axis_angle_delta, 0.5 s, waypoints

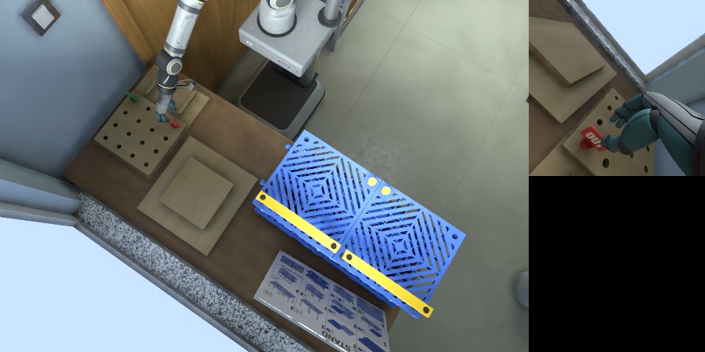R 583 -111 129, 0 0 -100, 100 4 0, 24, tips 12 21 105, 18 58 105, 3 58 105. Base. Camera 788 444 1264, -18 -13 -98, -56 83 -1

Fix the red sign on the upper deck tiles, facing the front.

position: 0.2 -0.7 -2.6; rotation: -0.01 0.00 -1.00 1.0; gripper: 2.4; thumb: 0.0 -0.1 0.0; index: 0.0 -0.1 0.0; middle: 0.0 0.0 0.0
